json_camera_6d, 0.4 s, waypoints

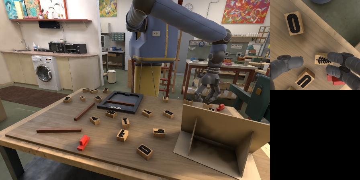R 427 66 788, -4 93 36, 93 -10 36, 47, tips 0 -35 158, 15 34 160, -15 34 160. Base. Camera 1266, 3 -93 -36
{"arm": {"position": [0.427, 0.066, 0.788], "rotation": [-0.365, -0.354, 0.861, 0.930, -0.096, 0.355], "gripper": 0.047, "thumb": [0.000, -0.035, 0.158], "index": [0.015, 0.034, 0.160], "middle": [-0.015, 0.034, 0.160]}, "base": [0.000, 0.000, 0.000]}

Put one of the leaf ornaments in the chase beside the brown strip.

{"arm": {"position": [0.450, 0.073, 0.789], "rotation": [-0.327, -0.352, 0.877, 0.945, -0.089, 0.316], "gripper": 0.047, "thumb": [0.000, -0.035, 0.158], "index": [0.015, 0.034, 0.160], "middle": [-0.015, 0.034, 0.160]}, "base": [0.000, 0.000, 0.000]}
